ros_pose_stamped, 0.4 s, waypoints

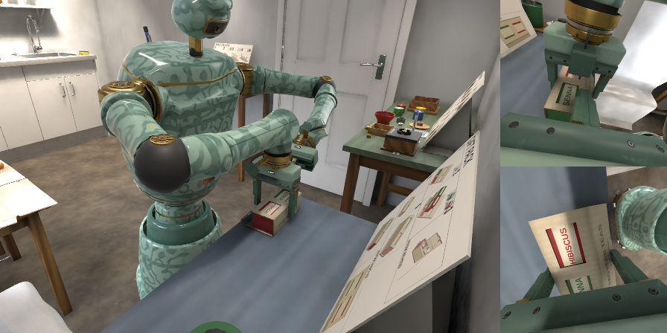R 457 -95 32, 0 0 -100, -100 2 0, 88. L 444 -37 79, -2 -93 -38, -100 1 1, 0. Base. Camera 750 -671 456, -48 76 -44, 84 54 2
right_pose: {position: {x: 0.4571, y: -0.0951, z: 0.0318}, orientation: {x: 0.702, y: -0.713, z: -0.001, w: 0.002}}
right_gripper: {position: 0.0879}
left_pose: {position: {x: 0.4436, y: -0.0375, z: 0.0794}, orientation: {x: 0.585, y: -0.590, z: 0.389, w: 0.399}}
left_gripper: {position: 0.0000}
base: {forward: 0.0000, left: 0.0000, turn_left: 0.000}

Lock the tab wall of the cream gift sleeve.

right_pose: {position: {x: 0.4569, y: -0.0953, z: 0.0290}, orientation: {x: 0.702, y: -0.713, z: -0.001, w: 0.002}}
right_gripper: {position: 0.0815}
left_pose: {position: {x: 0.4436, y: -0.0376, z: 0.0791}, orientation: {x: 0.585, y: -0.589, z: 0.389, w: 0.398}}
base: {forward: 0.0002, left: 0.0000, turn_left: 0.000}
